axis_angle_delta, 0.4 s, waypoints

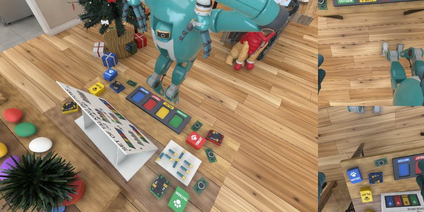R 372 17 321, 0 0 -100, 0 100 0, 126, tips 0 -75 146, 12 74 147, -12 74 147. L 289 330 305, 0 0 -100, 1 -100 0, 126, tips 0 75 145, 12 -74 147, -12 -74 147. Base. Camera 855 638 711, -43 -38 -82, -69 72 4

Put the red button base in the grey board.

right position: 0.0 0.1 0.0
left position: 0.0 0.1 0.0; rotation: -0.99 0.17 0.02 0.1
base: 4.8 6.3 1.9
